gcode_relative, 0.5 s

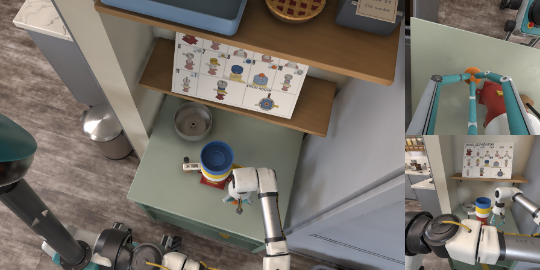R 395 -441 86, 0 0 -100, 36 93 1, 11, tips 0 -11 199, 9 6 199, -11 6 199. Base. Camera 84 -379 1474, 37 9 -93, 23 -97 0

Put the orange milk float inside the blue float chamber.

G91 G1 X6.7 Y5.3 Z116.8 A-0.1 B-0.2 C32.7 S0.0
M100 (thumb) 0.0 2.1 -1.5
M100 (index) -3.1 -2.8 -2.0
M100 (middle) 3.1 -3.0 -2.1
